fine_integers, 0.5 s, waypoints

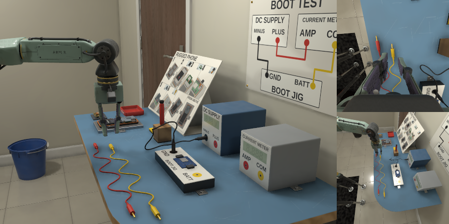R 602 246 75, 0 7 -100, 100 -9 0, 26. Base. Camera 416 -742 408, 35 90 -27, 93 -37 -1
60182,24629,7462,-22827,-20886,-761,2593,0,0,0

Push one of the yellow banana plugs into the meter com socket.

60244,24820,5984,-21622,-22090,-773,2593,7,2,-1
